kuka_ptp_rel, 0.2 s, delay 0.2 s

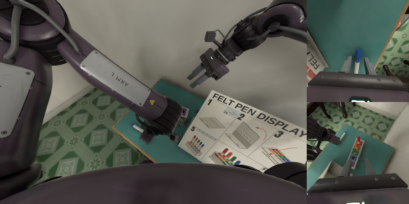R joints 136 64 -119 112 -65 43 61, 448 -186 230, 2 54 -84, 100 -4 0, 38. L joints 117 -6 -114 121 -69 10 86, 305 11 25, 15 21 -97, -82 58 0, 38. Torso joints 583. Base. Camera 128 -6 535, 59 -3 -81, -6 -100 0

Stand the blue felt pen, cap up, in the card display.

L: PTP_REL {A1 -0.08, A2 -0.09, A3 -0.03, A4 -0.03, A5 0.02, A6 -0.07, A7 0.07}
